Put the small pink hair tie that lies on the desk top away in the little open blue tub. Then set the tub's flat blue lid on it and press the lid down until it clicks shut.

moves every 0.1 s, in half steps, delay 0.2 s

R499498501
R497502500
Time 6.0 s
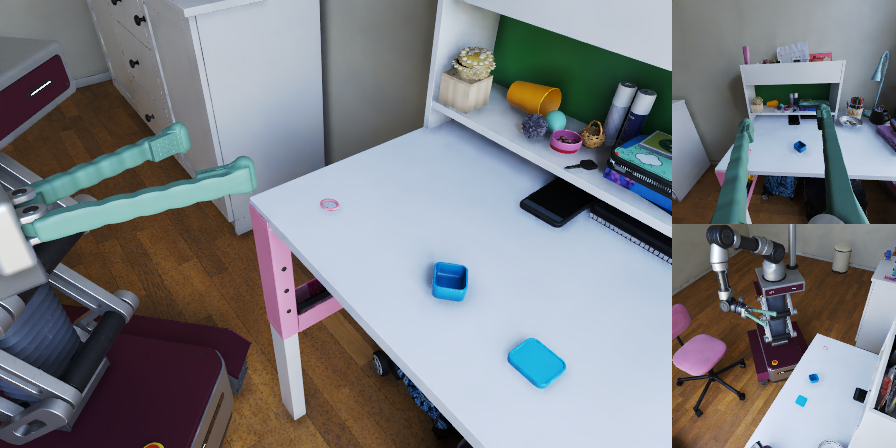C541 R474558336577508564564484425096e391472309

R497510500e518528499
R497522500e518540499
R497534500e518552499
R497542500e520558497
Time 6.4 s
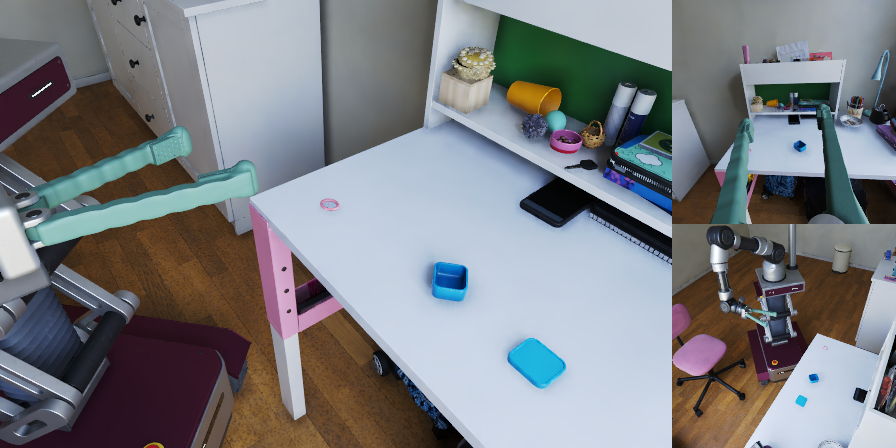C541 R474561336577508564564484425096e391475309

R496550501e521566496
R497548500e520564497
R499544501e518560499
R499538501e517556500
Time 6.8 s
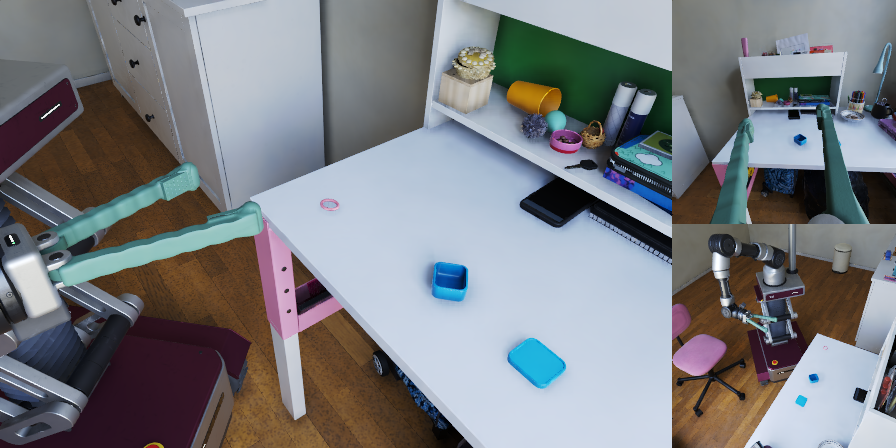C541 R474573336577508564564484425096e392485308

R496538501e517554500
R496542501e518556499
R497536500e518554499
R497534500e517552500
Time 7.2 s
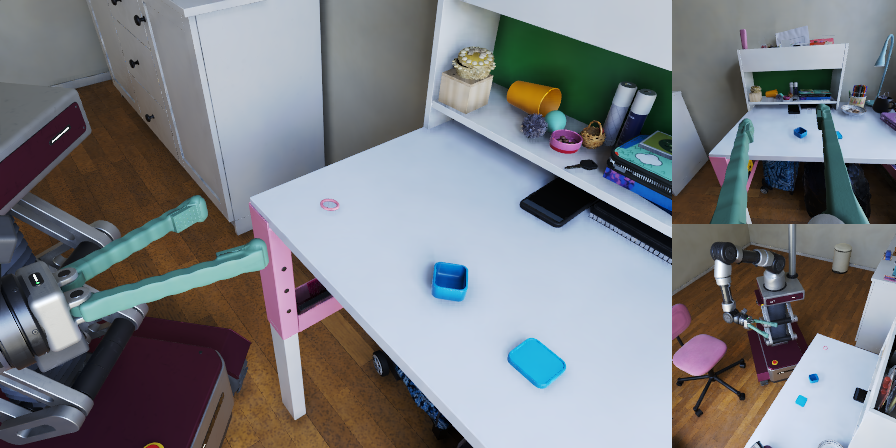C541 R474582336577508564564484425096e392494308

R497536500e517552500
R497538500e517554500
R499540501e517556500
R499542501e518558499
